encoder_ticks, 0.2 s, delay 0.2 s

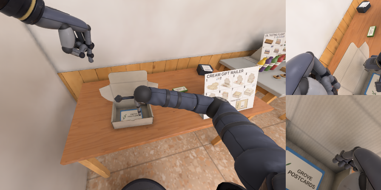R joints 67 25 -75 111 34 -94 75, 526 -40 905, 0 -2 -100, 100 0 0, 90, tips 15 -6 125, 21 99 126, 4 99 125, -12 102 121, -27 98 106. L joints 97 39 -46 112 86 -100 37, 458 111 1240, 9 -6 -99, -82 56 -11, 0, tips 21 -44 81, 18 -48 125, 6 -43 74, -10 -40 66, -22 -39 60. Torso joints 664. Base. Head -8 44. Camera 131 -11 1379, 71 -10 -70, -14 -99 0
2805,2338,1191,3309,2440,976,2902,90,15,-6,125,21,99,126,4,99,125,-12,102,121,-27,98,106,3153,2487,1528,3321,3026,916,2473,0,21,-44,81,18,-48,125,6,-43,74,-10,-40,66,-22,-39,60,664,0,0,2048,1958,2549

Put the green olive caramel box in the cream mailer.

2815,2504,1203,3400,2487,1008,2840,86,15,-2,125,21,97,126,4,96,125,-12,97,121,-28,97,106,3154,2486,1527,3321,3026,915,2474,0,21,-45,81,17,-48,124,6,-43,75,-10,-40,66,-23,-38,61,664,0,0,2048,1958,2549
